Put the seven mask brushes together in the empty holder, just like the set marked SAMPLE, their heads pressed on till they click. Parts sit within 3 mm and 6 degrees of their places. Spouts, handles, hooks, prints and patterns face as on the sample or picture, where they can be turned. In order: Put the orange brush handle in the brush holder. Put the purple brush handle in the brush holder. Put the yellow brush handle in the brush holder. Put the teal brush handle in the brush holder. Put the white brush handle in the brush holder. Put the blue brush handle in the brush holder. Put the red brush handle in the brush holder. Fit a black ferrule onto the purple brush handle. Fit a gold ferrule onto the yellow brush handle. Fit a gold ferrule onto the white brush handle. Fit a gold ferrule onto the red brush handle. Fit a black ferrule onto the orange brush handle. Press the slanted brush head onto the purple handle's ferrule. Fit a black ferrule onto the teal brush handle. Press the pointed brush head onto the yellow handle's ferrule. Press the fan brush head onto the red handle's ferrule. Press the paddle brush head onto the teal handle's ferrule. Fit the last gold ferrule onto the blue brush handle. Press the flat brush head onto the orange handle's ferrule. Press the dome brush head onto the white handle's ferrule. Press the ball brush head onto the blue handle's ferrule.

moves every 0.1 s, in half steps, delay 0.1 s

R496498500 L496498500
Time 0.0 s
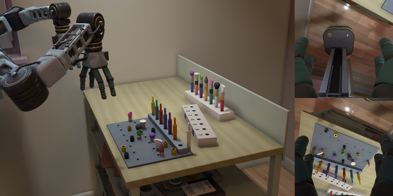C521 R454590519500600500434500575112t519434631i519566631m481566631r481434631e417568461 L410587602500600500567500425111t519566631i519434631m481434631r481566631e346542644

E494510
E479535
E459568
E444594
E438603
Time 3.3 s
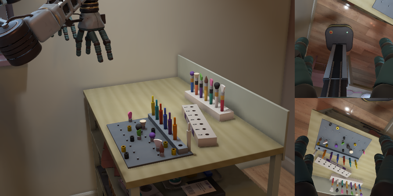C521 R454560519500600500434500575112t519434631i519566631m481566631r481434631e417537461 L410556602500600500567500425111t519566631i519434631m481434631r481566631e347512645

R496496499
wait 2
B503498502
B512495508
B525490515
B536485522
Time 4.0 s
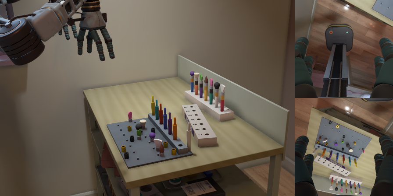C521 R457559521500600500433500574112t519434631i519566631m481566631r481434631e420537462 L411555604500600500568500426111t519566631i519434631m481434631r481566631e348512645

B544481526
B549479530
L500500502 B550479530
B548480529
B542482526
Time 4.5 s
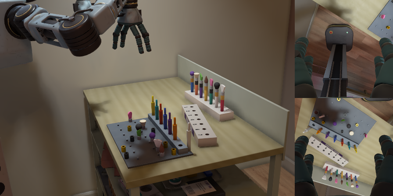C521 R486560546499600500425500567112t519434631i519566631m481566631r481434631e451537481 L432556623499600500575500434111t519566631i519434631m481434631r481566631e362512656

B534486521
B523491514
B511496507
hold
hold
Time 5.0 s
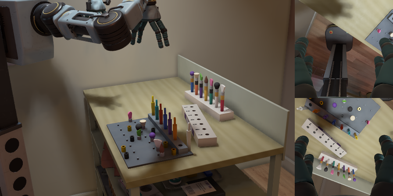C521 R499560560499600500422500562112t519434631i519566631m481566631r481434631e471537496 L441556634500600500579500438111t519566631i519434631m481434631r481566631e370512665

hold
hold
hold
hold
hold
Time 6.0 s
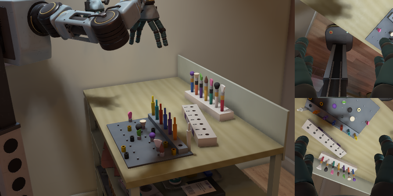C521 R498559559500600500422500562112t519434631i519566631m481566631r481434631e471537496 L440556633500600500579500438111t519566631i519434631m481434631r481566631e370512664

R482538484494518505500e487522487
R470568469491532507500e473540477
R461590460489542509500e463550472
R455606455489550513500e452552467
R453614453490552515500e443546462
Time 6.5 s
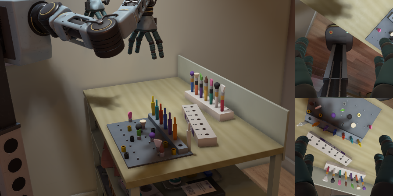C521 R494570555495600496434500575112t519434631i519566631m481566631r481434631e468542493 L440556633500600500579500438111t519566631i519434631m481434631r481566631e370512664

R452614451490554517500
R454610451490552515500e438548469
R459592458491544513500e445544476
R466570468495532511500
R478542480497520506500
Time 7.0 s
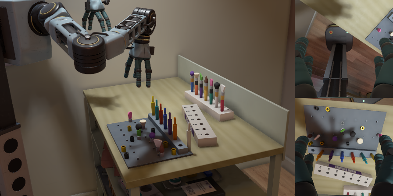C521 R486592545483598493463500593112t519434631i519566631m481566631r481434631e456552486 L440556633500600500579500438111t519566631i519434631m481434631r481566631e370512664

hold
hold
hold
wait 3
R496498500
R494496501
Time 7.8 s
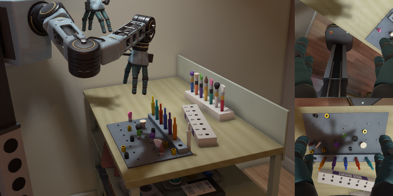C521 R484596544480598493469500595112t519434631i519566631m481566631r481434631e453554485 L440556633500600500579500438111t519566631i519434631m481434631r481566631e370512664

hold
hold
hold
R506502495503506492500t500506500i500494500m500494500r500506500
R517508490506512481500t500512500i500488500m500488500r500512500
R530514485510520467500t500512500
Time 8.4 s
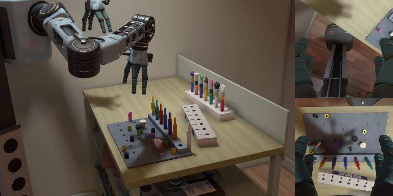C521 R484596544481598494469500595112t519435631i519565631m481565631r481435631e452554484 L440556633500600500579500438111t519566631i519434631m481434631r481566631e370512664

R540520479511528455500t500511500i500489500m500489500r500511500e432546489
R546524477510532445500t500511500i500489500m500489500r500511500e420550491
R551526474508536441500t500511500i500489500m500489500r500511500e415558497
R555530474506540441500t500511500i500489500m500489500r500511500e422556505
R565534473502544445500t500511500i500489500m500489500r500510500e437560515
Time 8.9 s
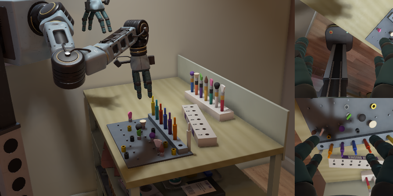C521 R493600540510600501487500599078t519454631i519548632m481548632r481452632e440562482 L440556633500600500579500438111t519566631i519434631m481434631r481566631e370512664

R577544469500550460500t500511500i500489500m500489500r500511500e475560529
R589554466498556478500t500511500i500489500m500489500r500511500e518548536
R595560465499558494500t500512500i500489500m500489500r500511500e552530534
R595560465500558502500t500512499i500488499m500488499r500512499e572508530
R581550471501550506500t500506499i500488499m500488499r500512499e567500525
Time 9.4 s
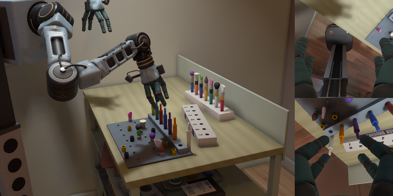C521 R509609534532595493521500598046t519471632i519533632m481533632r481467632e436572487 L440556633500600500579500438111t519566631i519434631m481434631r481566631e371512664

R560536477503538506500t500505500i500494500m500494500r500506500e553498522
R535520486502524502500i500495500m500495500r500505500
R515508492t500503499i500495499m500495499r500505499
Rt500511497i500484495m500484495r500516495
Rt500501500i500499500m500499500r500502500
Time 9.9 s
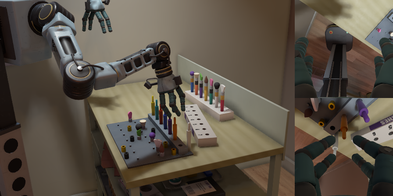C521 R521617530526596487545500589026t519479631i519522631m481522631r481478631e445572491 L440556633500600500579500438111t519566631i519434631m481434631r481566631e370512664

Rt500498501i500502501m500502501
Rr500494502
hold
R498498498e493536527
Re482572556
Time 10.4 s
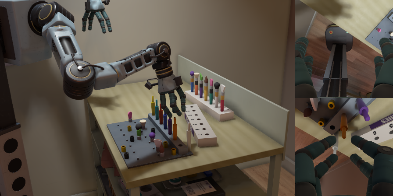C521 R521617529526596487545500589024t519480631i519520631m481520631r481481631e445572491 L440556633500600500579500438111t519566631i519434631m481434631r481566631e370512664

Re475598587
Re476600607
R498498502e479586605
R498498500e474612664
Re476608688
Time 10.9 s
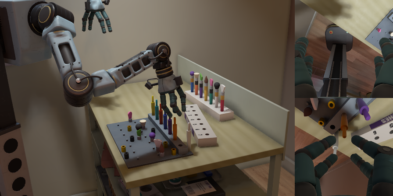C521 R522617529527595487545500589024t519480631i519520631m481520631r481480631e442584500 L440556633500600500579500438111t519566631i519434631m481434631r481566631e370512664

Re488570662
hold
Re500514558
hold
hold
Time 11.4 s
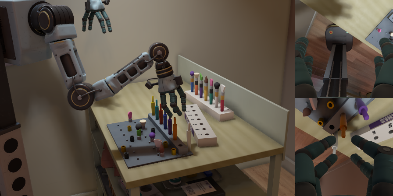C521 R521617530526596487545499589024t519480631i519520631m481520631r481480631e439598527 L440556634500600500579500438111t519566631i519434631m481434631r481566631e370512664

hold
hold
R498500500
R502512498
R508528495
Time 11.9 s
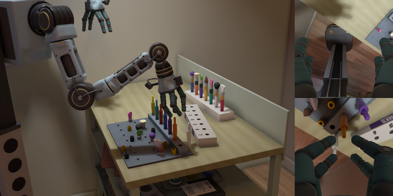C521 R521617529526596487545500589024t519480631i519520631m481520631r481480631e439598528 L440556634500600500579500438111t519566631i519434631m481434631r481566631e370512664

R508546495
R504558498498500500500
R500558498
R498550500
R498532500500500500500
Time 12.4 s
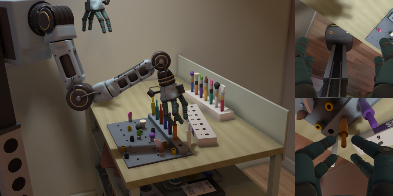C521 R523626529526596486545501589024t519480631i519520631m481520631r481480631e437599528 L440556633500600500579500438111t519566631i519434631m481434631r481566631e370512664

hold
hold
hold
hold
Rt500505500i500495500m500495500r500504500
hold
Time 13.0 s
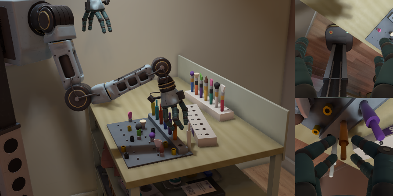C521 R523630529526596486545501589024t519480631i519520631m481520631r481480631e436599529 L440556633500600500579500438111t519566631i519434631m481434631r481566631e370512664

Rt500505500i500495500m500495500r500504500
Rt500505500i500495500m500495500r500504500
Rt500505500i500495500m500495500r500504500
Rt500501500i500499500m500495500r500504500
Rt500499499i500500499m500495500r500504500
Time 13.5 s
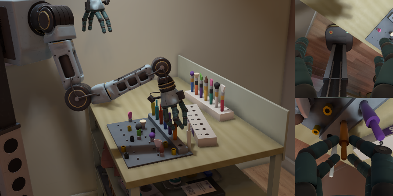C521 R523630529526596486545501589013t519486631i519515632m481513631r481485631e436599529 L440556633500600500579500438111t519566631i519434631m481434631r481566631e370512664

Ri500500499m500495500r500504500
Rm500495500r500504500
Rm500495500r500504500
Rt500499500r500504500
Rr500504500
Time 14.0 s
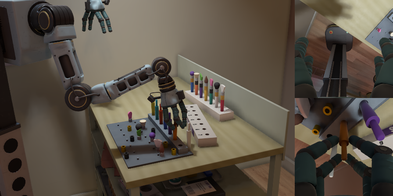C521 R523630529526596486545501589015t519485631i519516631m481507631r481491631e436599529 L440556633500600500579500438111t519566631i519434631m481434631r481566631e370512664

Rt500501500i500498499m500498499r500502499
Rt500504499i500493498m500493497r500506497
Rt500508498i500488496m500488494r500511495
Rm500488494r500511495
R498496498
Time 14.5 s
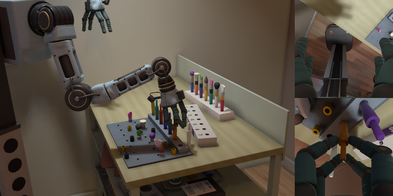C521 R523630529526596486545501589012t519486631i519513630m481505631r481493631e436599529 L440556633500600500579500438111t519566631i519434631m481434631r481566631e370512664

R496476498
R502456502502500498500
R524442513
R554442530502498500500
R584452547
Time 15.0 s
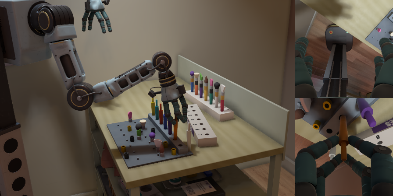C521 R525624530526596487545500589011t519486631i519513631m481504631r481493631e438599529 L440556633500600500579500438111t519566631i519434631m481434631r481566631e370512664

R603466557500496500500
R613480562
R611490560500496498500
R590502550
R564510537
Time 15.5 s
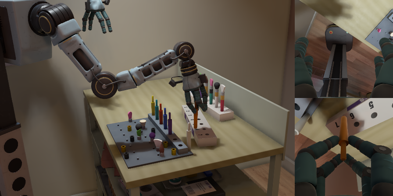C521 R546619541526596487543500590011t519486631i519513631m481504631r481493631e458591534 L440556634500600500579500438111t519566631i519434631m481434631r481566631e370512664

R537510522
R517506510
hold
hold
hold
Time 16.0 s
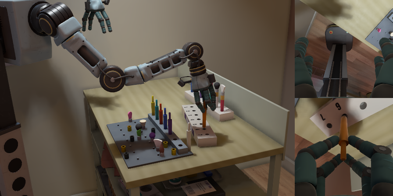C521 R552621545526596488543500590011t519486631i519513631m481504631r481493631e464586538 L440556633500600500579500438111t519566631i519434631m481434631r481566631e370512664

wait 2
R498504500
R498508502
R498510502
R496510500
R496510500
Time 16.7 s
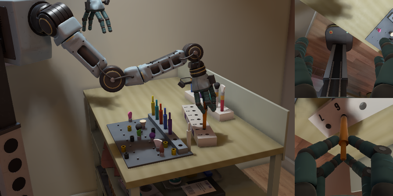C521 R553622545527596488543500590011t519486631i519513631m481504631r481493631e464586538 L440556633500600500579500438111t519566631i519434631m481434631r481566631e370512664

R496510500
R498510500
R498512500
R498512498
R496514498
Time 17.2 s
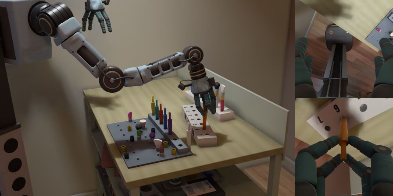C521 R553625545527596488543500590011t519486631i519513631m481504631r481493631e464587538 L440556633500600500579500438111t519566631i519434631m481434631r481566631e370512664

R496514498
R496512500
R496512500
R496512500
R498512500
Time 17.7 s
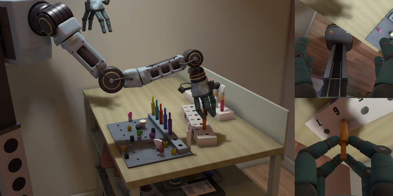C521 R553628545527596488543500590011t519486631i519513631m481504631r481493631e463587538 L440556633500600500579500438111t519566631i519434631m481434631r481566631e370512664

R498512500
R498508500
hold
hold
hold
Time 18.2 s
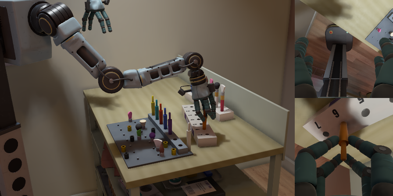C521 R553630545527596488543500590011t519486631i519513631m481504631r481493631e463587538 L440556633500600500579500438111t519566631i519434631m481434631r481566631e370512664

Rt500503499i500495499m500494498r500505498
Rt500499500i500501500m500501500r500501500
Rt500498500i500502500m500502500r500498500
Rt500496500i500504500m500504500r500496500
Rt500492500i500508500m500512500r500488500
Ri500507500m500513500
Rt500498500i500503500
hold
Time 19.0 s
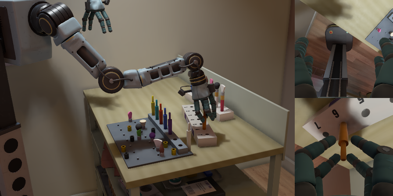C521 R553630545526596488543500590026t519478631i519520631m481514631r481484631e463587538 L440556633500600500579500438111t519566631i519434631m481434631r481566631e370512664

R496488498r500498500
R496468498e503498508
R496446498500498498500
R494426501
R473428497
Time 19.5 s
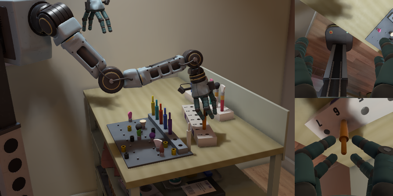C521 R552627545527596488543499590025t519480631i519521631m481520631r481480631e463587539 L440556633500600500579500438111t519566631i519434631m481434631r481566631e370512664

R439442493500496502500
R402466489501492506500
R380482487503490508500
R372492486503490510500
R370498486503490510500
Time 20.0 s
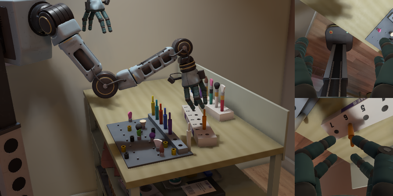C521 R541617544526596489539499592025t519480631i519521631m481520631r481480631e456592535 L440556633500600500579500438111t519566631i519434631m481434631r481566631e370512664

R384502487503490512500
R406506488504492514500
R435508491504494514500
hold
R482504498
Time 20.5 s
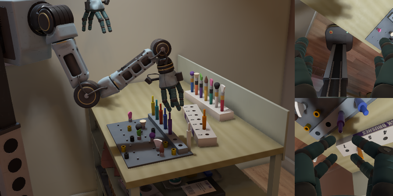C521 R520617542521598493533499594025t519480631i519521631m481520631r481480631e442598531 L440556633500600500579500438111t519566631i519434631m481434631r481566631e371512664

hold
hold
hold
R502512498
R508528495
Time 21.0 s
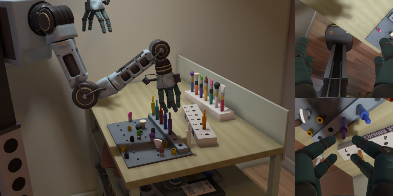C521 R518618542518598494533500594025t519480631i519521631m481520631r481480631e441598531 L440556633500600500579500438111t519566631i519434631m481434631r481566631e370512664

R508546495
R504556496
R500558498
R498550498
R496532500
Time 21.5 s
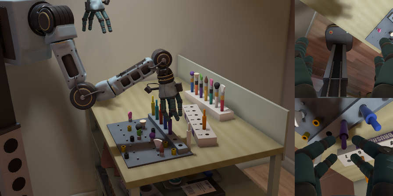C521 R519627541518598494533500594025t519480631i519521631m481520631r481480631e439599531 L440556633500600500579500438111t519566631i519434631m481434631r481566631e370512664

R496516500
hold
hold
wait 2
R500498498500502500500
hold
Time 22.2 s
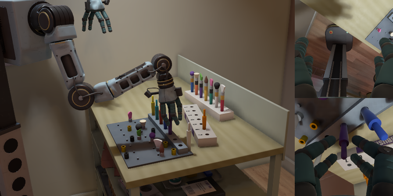C521 R519631541518598494533500594025t519480631i519521631m481520631r481480631e437599531 L440556633500600500579500438111t519566631i519434631m481434631r481566631e370512664

hold
hold
R498498500
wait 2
Rt500504500i500495500m500494500r500505500
hold
Rt500504500r500505500
Rt500504500i500495500m500494500r500505500
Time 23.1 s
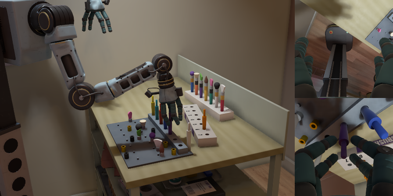C521 R520631541518598494534500594020t519482631i519518631m481516631r481483631e438599531 L440556633500600500579500438111t519566631i519434631m481434631r481566631e370512664

Rt500504500i500495500m500494500r500505500
Rt500504500m500494500r500505500
Rt500499500i500501500m500494500r500505500
Rm500494500r500505500
Rr500505500
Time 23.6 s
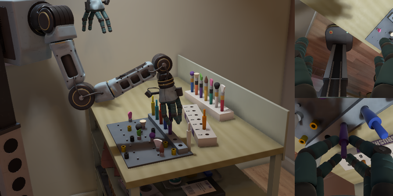C521 R520630541518598494534500594014t519485631i519515632m481509631r481489631e438599531 L440556633500600500579500438111t519566631i519434631m481434631r481566631e370512664

Rr500505500
Rt500504499i500494498m500495497r500504498
Rt500507498i500489496m500490495r500509495
Rt500502500i500498500m500498499r500503499
Rt500502499i500496499m500494498r500506498
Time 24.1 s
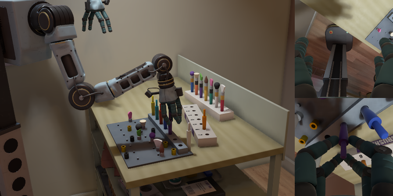C521 R520631541518598494534500594013t519486631i519514631m481505631r481493631e438599531 L440556633500600500579500438111t519566631i519434631m481434631r481566631e370512664

Rt500505498i500492497m500490496r500511496
Rt500507497i500489495m500487494r500513494
R498488500r500513494
R498472500i500489496e509498507
R506454503
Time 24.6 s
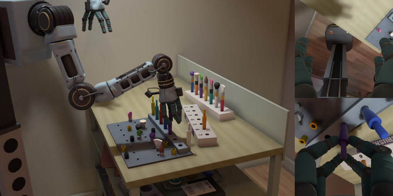C521 R520630541518598494534500594011t519486630i519513630m481505631r481493631e438599531 L440556633500600500579500438111t519566631i519434631m481434631r481566631e370512664

R524442513500496500500
R549446525500492500500
R575458540500488500500
R594470548500486498500
R603478555500484498500
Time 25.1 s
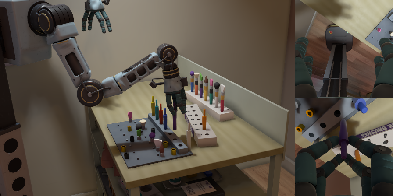C521 R526621544518598494530500595011t519486630i519514631m481505631r481494631e447596533 L440556633500600500579500438111t519566631i519434631m481434631r481566631e370512664

R605486555500484498500
R600494553500484498500
R585502545500486498500
R564512533502490498500
R541514522
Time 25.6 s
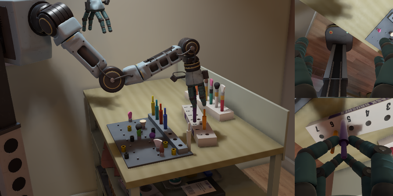C521 R547620555518598496520501598011t519486630i519514631m481505631r481494631e465586539 L440556633500600500579500438111t519566631i519434631m481434631r481566631e370512664

R519510512502496498500
hold
hold
hold
hold
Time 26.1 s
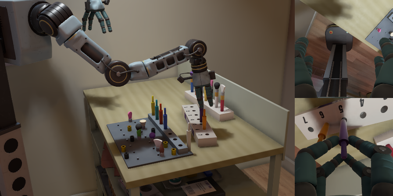C521 R552622558519598497517500598011t519486630i519514631m481505631r481494631e468583542 L440556633500600500579500438111t519566631i519434631m481434631r481566631e370512664

R498500500
R498504502
R498508502
R498510502
R498510500
R498510500
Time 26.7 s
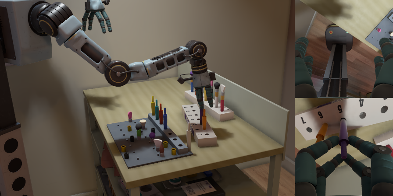C521 R552623558519598497517500599011t519486630i519514631m481505631r481494631e468583542 L440556633500600500579500438111t519566631i519434631m481434631r481566631e370512664

R498510500
R496512500
R496512498
R496512498
R498512498
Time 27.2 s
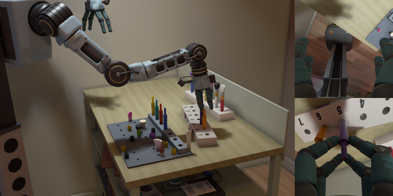C521 R552626558519598497517500599011t519486630i519514631m481505631r481494631e468583542 L440556633500600500579500438111t519566631i519434631m481434631r481566631e370512664

R498512500
R496514500
R496512500
R496512498
R498512498
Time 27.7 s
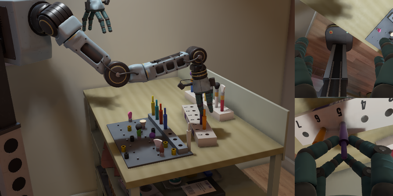C521 R552629558519598497517500599011t519486630i519514631m481505631r481494631e468583542 L440556633500600500579500438111t519566631i519434631m481434631r481566631e370512664

R498512498
hold
R496502500
hold
R498498500
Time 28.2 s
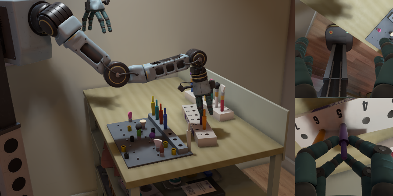C521 R552631558519598497517500599011t519486630i519514631m481505631r481494631e467584542 L440556633500600500579500438111t519566631i519434631m481434631r481566631e370512664

hold
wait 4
Rt500503499i500494498m500494497r500507497
R496498500t500501500i500499500m500499500r500499500
Rt500498500i500502500m500502500r500498500
Rt500496500i500504500m500504500r500496500
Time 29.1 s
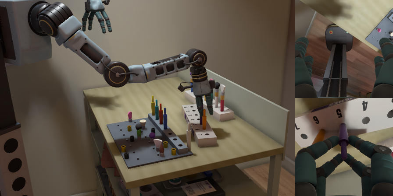C521 R553631558519598497517500599012t519486630i519514631m481505632r481493631e468583542 L440556633500600500579500438111t519566631i519434631m481434631r481566631e370512664

Rt500492500i500508500m500513500r500488500
Rt500491501i500508500m500514500
Rt500497501i500503500
Rt500501500m500506499
R496486498t500503500r500498499
